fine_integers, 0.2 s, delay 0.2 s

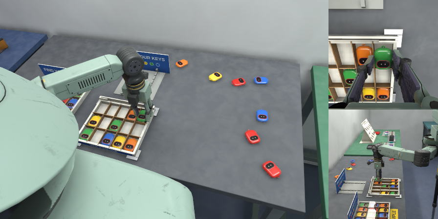R 639 115 38, 0 0 -100, -1 -100 0, 39. Base. Camera 117 -201 736, 60 26 -75, 30 -95 -9
63929,11463,3850,31411,-117,7,3903,0,0,0

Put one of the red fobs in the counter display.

63936,11453,3867,31407,-111,7,5403,-3,8,0
